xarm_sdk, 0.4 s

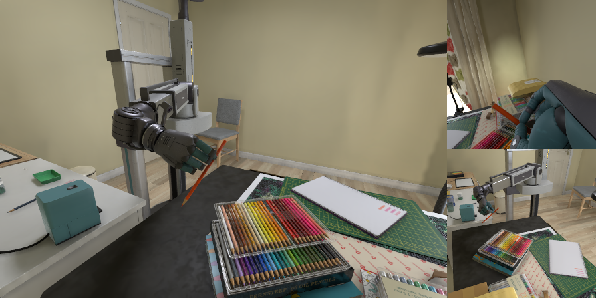R 570 -514 236, 60 56 -56, 78 -55 29, 0, tips 18 39 104, 20 53 103, 7 32 70, -8 29 64, -17 31 57. Camera 787 -888 412, -44 84 -32, 88 47 2
arm.set_servo_cartesian([569.8, -513.8, 235.9, 153.2, -50.8, 76.2])
arm.set_gripper_position(0)
arm.move_thumb(17.6, 39.4, 103.9)
arm.move_index(19.8, 53.3, 103.2)
arm.move_middle(7.1, 32.2, 70.4)
arm.move_ring(-7.8, 29.1, 63.7)
arm.move_little(-17.4, 30.8, 56.7)

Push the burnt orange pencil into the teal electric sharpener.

arm.set_servo_cartesian([480.6, -569.8, 256.7, 149.3, -61.4, 67.3])
arm.set_gripper_position(1)
arm.move_thumb(19.6, 55.4, 92.6)
arm.move_index(22.6, 39.5, 92.9)
arm.move_middle(7.0, 32.1, 70.4)
arm.move_ring(-8.2, 29.3, 63.0)
arm.move_little(-16.5, 30.9, 56.7)
